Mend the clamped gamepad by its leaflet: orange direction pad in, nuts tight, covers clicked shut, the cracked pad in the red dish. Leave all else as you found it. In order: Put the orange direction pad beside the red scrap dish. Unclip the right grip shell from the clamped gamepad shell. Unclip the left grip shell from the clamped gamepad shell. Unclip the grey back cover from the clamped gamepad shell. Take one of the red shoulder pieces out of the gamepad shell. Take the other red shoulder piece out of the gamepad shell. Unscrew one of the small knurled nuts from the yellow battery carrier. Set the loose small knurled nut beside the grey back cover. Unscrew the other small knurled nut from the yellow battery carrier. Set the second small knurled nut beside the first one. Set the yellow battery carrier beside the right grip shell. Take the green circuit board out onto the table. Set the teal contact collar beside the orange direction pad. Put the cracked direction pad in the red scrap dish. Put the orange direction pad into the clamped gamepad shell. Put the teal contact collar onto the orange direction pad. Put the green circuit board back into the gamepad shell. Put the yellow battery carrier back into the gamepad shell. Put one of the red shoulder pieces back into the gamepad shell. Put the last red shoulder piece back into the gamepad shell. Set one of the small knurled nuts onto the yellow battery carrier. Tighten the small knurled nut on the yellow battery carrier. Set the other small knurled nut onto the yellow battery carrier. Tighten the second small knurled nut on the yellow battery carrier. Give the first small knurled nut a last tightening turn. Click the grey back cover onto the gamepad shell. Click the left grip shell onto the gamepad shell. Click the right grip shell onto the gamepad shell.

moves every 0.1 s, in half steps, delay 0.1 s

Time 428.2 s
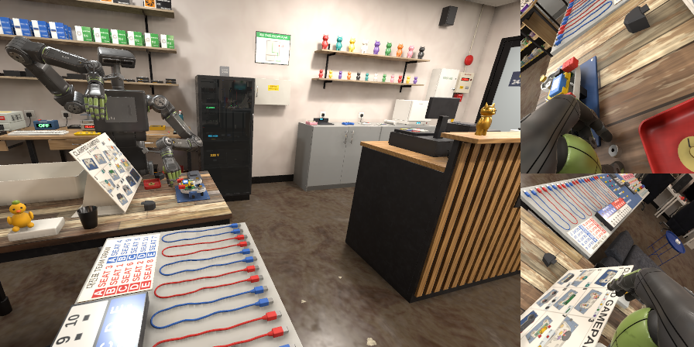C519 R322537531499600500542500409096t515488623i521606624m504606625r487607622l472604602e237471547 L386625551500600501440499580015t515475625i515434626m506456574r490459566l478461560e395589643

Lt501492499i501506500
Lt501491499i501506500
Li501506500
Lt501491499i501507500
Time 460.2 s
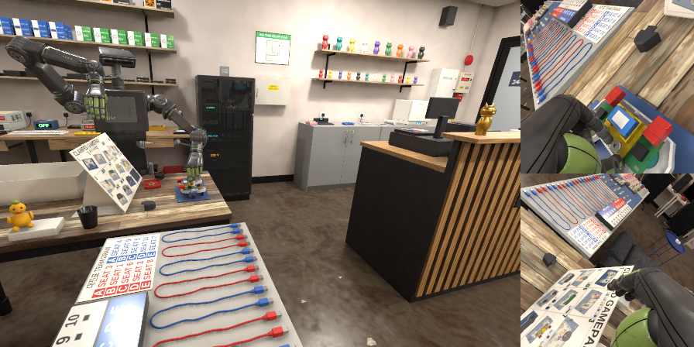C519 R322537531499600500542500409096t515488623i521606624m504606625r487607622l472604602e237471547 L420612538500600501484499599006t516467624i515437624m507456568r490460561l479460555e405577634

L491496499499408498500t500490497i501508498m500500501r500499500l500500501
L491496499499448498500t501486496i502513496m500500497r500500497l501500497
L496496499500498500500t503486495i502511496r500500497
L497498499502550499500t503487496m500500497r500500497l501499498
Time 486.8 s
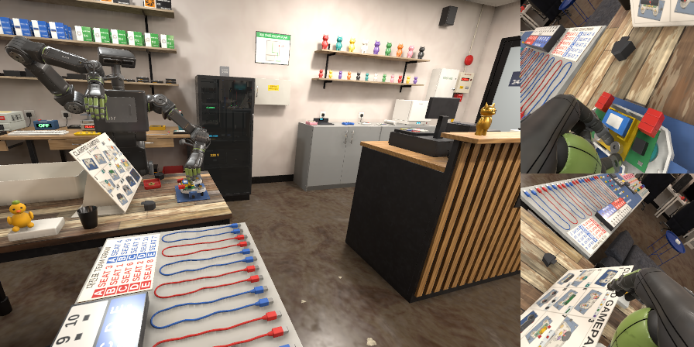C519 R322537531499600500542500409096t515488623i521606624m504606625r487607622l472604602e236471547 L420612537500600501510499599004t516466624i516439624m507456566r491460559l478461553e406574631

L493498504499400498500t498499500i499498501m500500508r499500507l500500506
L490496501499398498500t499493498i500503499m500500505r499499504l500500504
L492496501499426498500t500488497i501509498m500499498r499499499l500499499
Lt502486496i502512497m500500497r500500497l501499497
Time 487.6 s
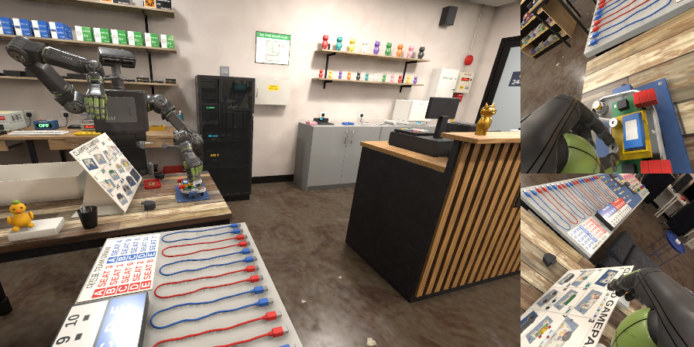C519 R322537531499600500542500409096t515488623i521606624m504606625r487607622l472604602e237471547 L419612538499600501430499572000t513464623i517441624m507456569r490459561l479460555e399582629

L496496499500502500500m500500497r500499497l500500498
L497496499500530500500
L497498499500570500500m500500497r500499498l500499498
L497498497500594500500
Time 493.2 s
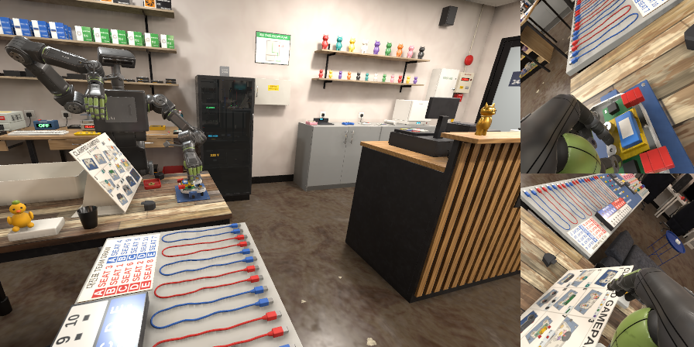C519 R322537531499600500542500409096t515488623i521606624m504606625r487607622l472604602e237471547 L418612537500600501452499588004t515466625i516439626m506456574r490460566l479461559e404577633

L498498501500546500500t504465482i506532483m500500497l501500497
L498498501500546500500t504462480i507534481m500500497r500500497l501500497
L496498499500544500500t501469485i505529485
L496498499501528502500t499488496i502512496m500501500r499500500l499500500
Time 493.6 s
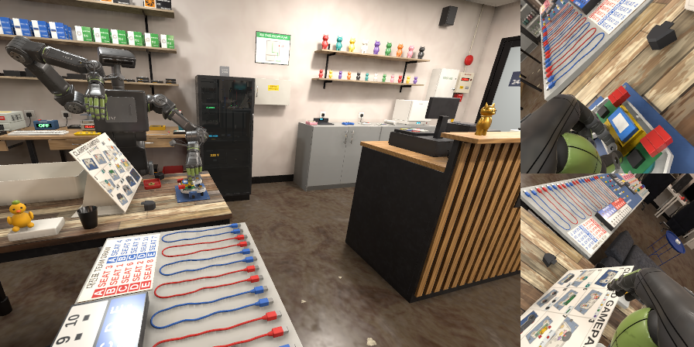C519 R322537531499600500542500409096t515488623i521606624m504606625r487607622l472604602e237471547 L419612537500600502483498598000t519463624i516441624m506456571r491460563l479461556e407574634

Lt497502500i500499500m500500502r500500502l499500502
Lt497504500i500497500
hold
hold
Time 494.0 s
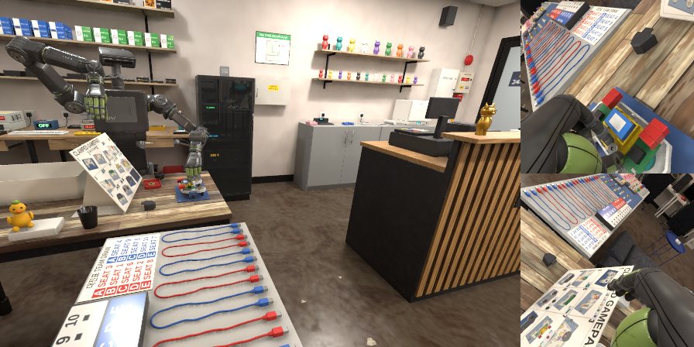C519 R322537531499600500542500409096t515488623i521606624m504606625r487607622l472604602e237471547 L418612537499600502495498600004t519466624i516439625m506456572r490460564l478461557e408573634

Li500499500
hold
Li500499500
L501498502i500498500
L501500502
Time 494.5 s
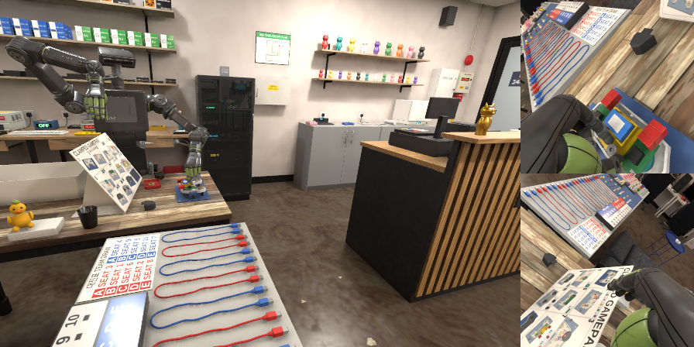C519 R322537531499600500542500409096t515488623i521606624m504606625r487607622l472604602e237471547 L418612537499600502495498600006t517468624i516438624m506456572r491460564l478461557e408573634

hold
Li500499501
hold
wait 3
Li499498501
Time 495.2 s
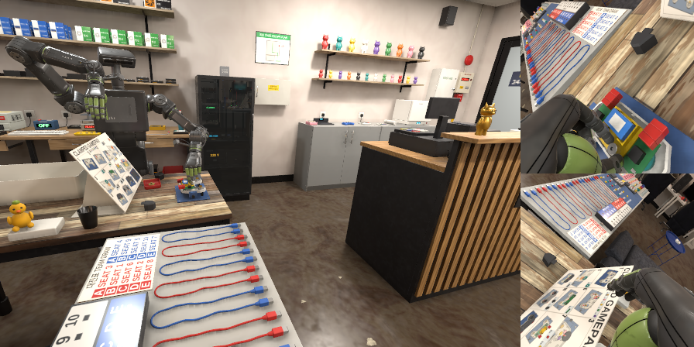C519 R322537531499600500542500409096t515488623i521606624m504606625r487607622l472604602e237471547 L418612537499600501495499600006t517468624i516438625m506456572r491460564l478461557e408573634

hold
hold
Li499498500
hold
hold
hold
Li500498500
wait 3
L502498506499460498500i499497501
L506498506499420498500t498501500i499499501m500500502r499500502l501500502
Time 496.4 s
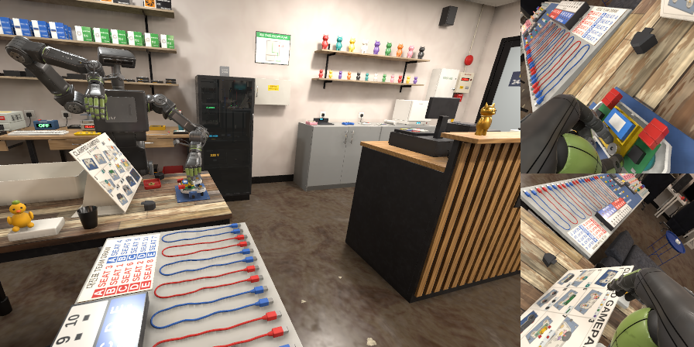C519 R322537531499600500542500409096t515488623i521606624m504606625r487607622l472604602e237471547 L419612537499600502491498600006t517468624i516437624m506456572r491460564l478461557e408573634

L501498502499404498500t498497499i499500500
L494498500499408498500t499491498i501506499m500500499r500500499l501500499
L493496498499442498500t500487496i501510497m500500497r500500497
L495496497499486498500t501487496i502511497l501500497
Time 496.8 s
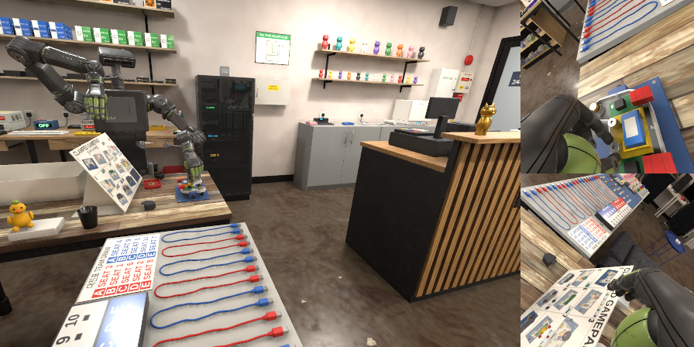C519 R322537531499600500542500409096t515488623i521606624m504606625r487607622l472604602e237471547 L419612538499600502433498574002t515464623i516439624m506456573r490460565l479461558e403578631

L497496497500540500500t502487496i501510497m500500497r500500497l501500497
L497496499501580502500m500500497r500500497
L497498499501596502500t502487496m500500497l500500498
L496498495499598503500t500491497i501508497m500500497r500500497l500500498
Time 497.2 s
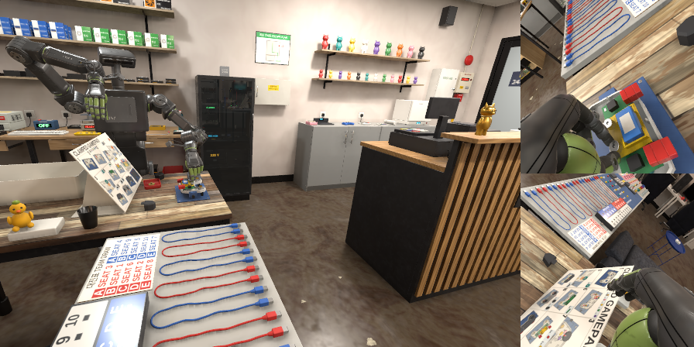C519 R322537532499600500542500409096t515488623i521606624m504606625r487607622l472604602e237471547 L419612538500600502463498593000t515462623i516440624m506456569r490460561l479461555e405576633

L492498496499596503500t501493498m500500497l500500498
L492498496500594500500t501492497i502509497
L493498498500568500500t500496499i501504499m500500499
L491498499499530503500t500501500i500499500m500500502r500500501l500500501
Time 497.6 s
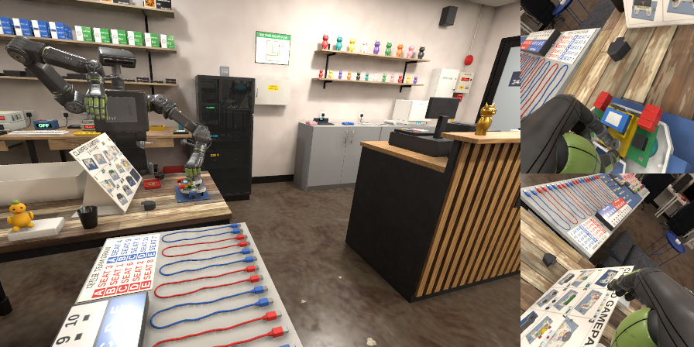C519 R322537531499600500542501409096t515488623i521606624m504606625r487607622l472604602e237471547 L420612537501600501530498595000t515460623i516442624m507456565r490460558l479461553e409569631

L492498503501482502500t501504501i500496501
L493498504500436500500e486532528
L498498507499410498500t501502500e472550529
L498498507500402500500
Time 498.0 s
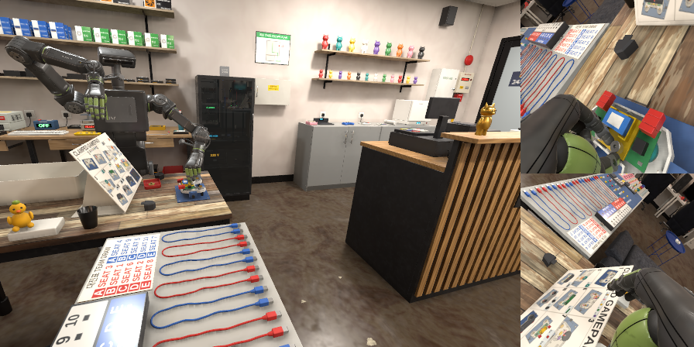C519 R322537531499600500542500409096t515488623i521606624m504606625r487607622l472604602e236471547 L420612537500600501507499600002t514464624i516439624m507456567r490460559l479461554e408571632

L497498503500398500500t500497499i499502499
L494498500499396498500
L491496499499416498500t500504501i499501501m500501507r500500507l500500506
L491494499499456498500
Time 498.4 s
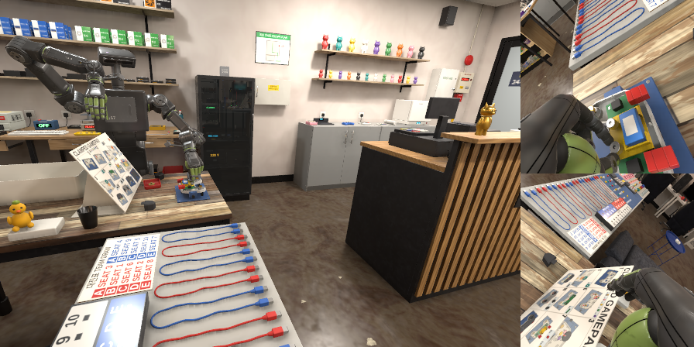C519 R322537531499600500542501409096t515488623i521606624m504606625r487607622l472604602e237471547 L419612538499600501439498579002t513464623i516440624m507456568r490460560l479461554e401580632

L496496499501508497500t502503501
L498498501502558499500t501496499i500501499m500499501r500499501
L501500502500588500500t501491498i501506498m500500497r500500498l501500498
L500500500500598500500t502487496i502510496r500500497
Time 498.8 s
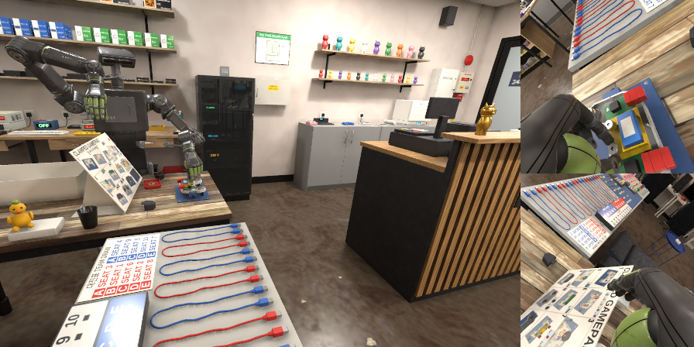C519 R322537531499600500542500409096t515488623i521606624m504606625r487607622l472604602e237471547 L419612538499600502454498589004t515466624i515439625m507456574r490460566l478461560e401580631

L499500498501598502500t501486496i502512496m500500497r500500497l501500497
L497500499501596502500t501488496m500500497r500500497l501500497
L496498499499586503500t500492498i501508498m500500498l500500499
L494498500498552501500t499499499i500502499m500500501r500500501l500500501
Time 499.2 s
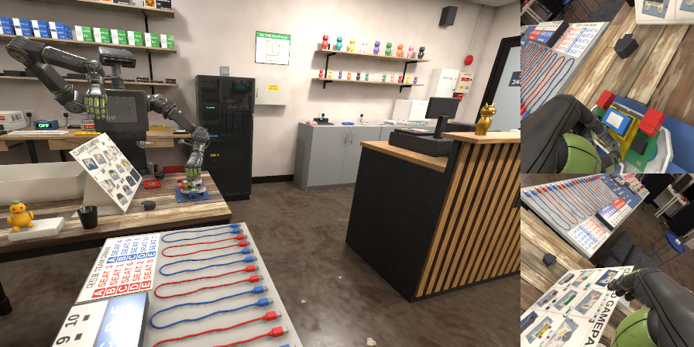C519 R322537531499600500542500409096t515488623i521606624m504606625r487607622l472604602e237471547 L420612537500600502523498597000t517463623i516441624m507456570r491460562l479461556e407572631

L494498500500508500500t499503500i500498500
L495498504502458499500t501504500i500496500
L498498507500420500500e486534534
L498498507499404498500
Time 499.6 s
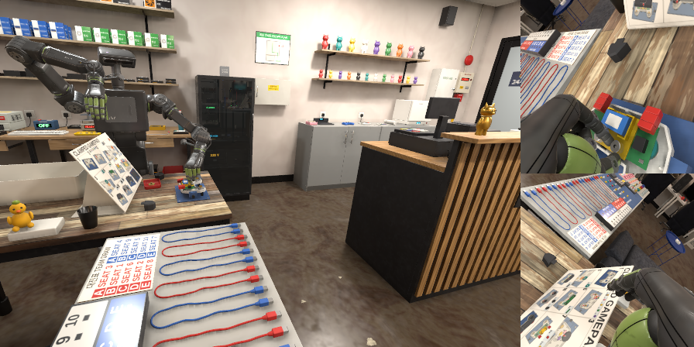C519 R322537531499600500542500409096t515488623i521606624m504606625r487607622l472604602e237471547 L420612537500600502516498599003t515465623i516439624m507456571r491460564l479461557e408571630

L497498505499400498500t499503501i499499501m499500503r499500502l500500502
L494498502499400498500t500499500m499500502
L491496499499402498500t500494499i500505499m500500499r500499499l500500499
L491496499499436498500t501487497i502510497m500500497r500500497
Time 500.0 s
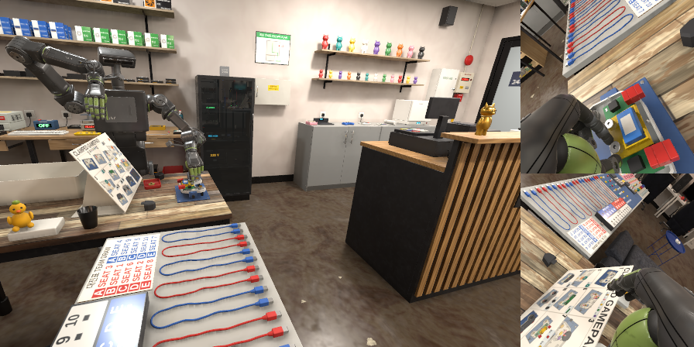C519 R322537531499600500542500409096t515488623i521606624m504606625r487607622l472604602e237471547 L419612538499600502446498584004t515467623i515438625m506456573r490460565l479461559e402579633

L496496499499482498500t501486496i502511496m500500497r500500497
L497496499500536500500t503487496i502511496m500500497r500500497l501499498
L497498499500578500500t503487496m500500497r500500497l501499498
L497498499500596500500m500500497l501499498
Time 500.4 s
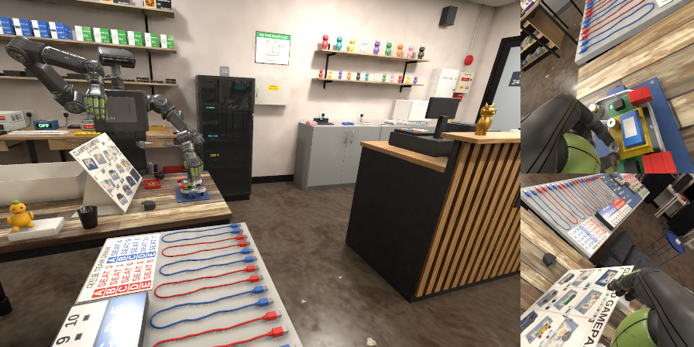C519 R322537531499600500542500409096t515488623i521606624m504606625r487607622l472604602e237471547 L419612538499600502446498584000t515464623i516441624m506456570r490460562l479460556e400581631

L497498497500598500500t501487496m500500497r500500497l500500498
L495498497501598502500m500500497l500500498
L493498498501596502500t501489496
L493498498499570503500t500495499i501505499m500500499
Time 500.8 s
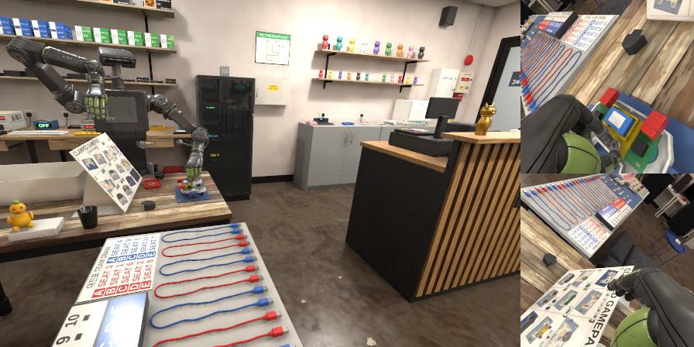C519 R322537531499600500542500409096t515488623i521606624m504606625r487607622l472604602e237471547 L420612537500600502515498599000t517462623i516441624m506456566r490460559l479460553e407573632

L491498499499532503500t500502500i500499500m500500502r500500501l500500501
L493496504500482500500t501505501i500496501
L494498506502436499500i500496500e493522530
L498498507502410499500e481538530
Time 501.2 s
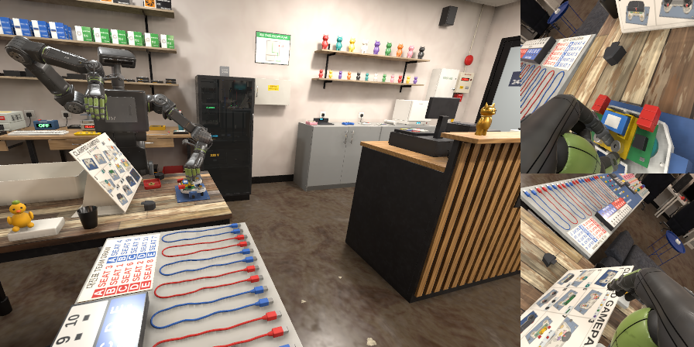C519 R322537531499600500542500409096t515488623i521606624m504606625r487607622l472604602e236471547 L420612537500600501523499597001t515464623i516440624m506456567r490460559l478460554e408571629

L497498505500402500500
L497498503499400498500t500501500i499498501m500500507r500500506l501501506
L492496503499396498500t500495499i500503500m500500505r500500505l501501504
L492494501499414498500t501487496i501509497m500500501r500499501l500500501
